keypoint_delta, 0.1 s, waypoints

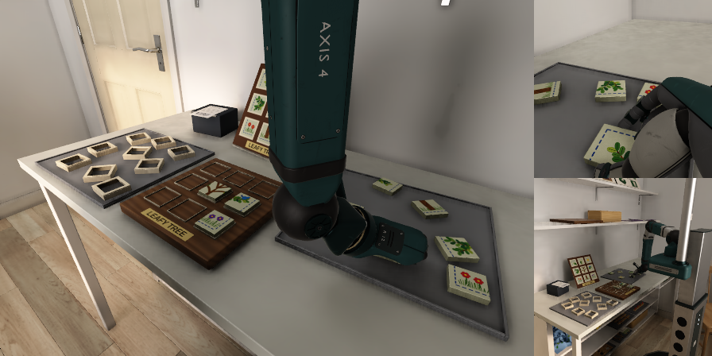R 214 331 352, 29 73 61, 90 0 -43, 30, tips 16 15 124, 15 77 126, 7 44 72. Camera 351, 1 50 87, 100 -2 0

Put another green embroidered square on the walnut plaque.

R531475535450550414430549449t500504500i500494499m500500496
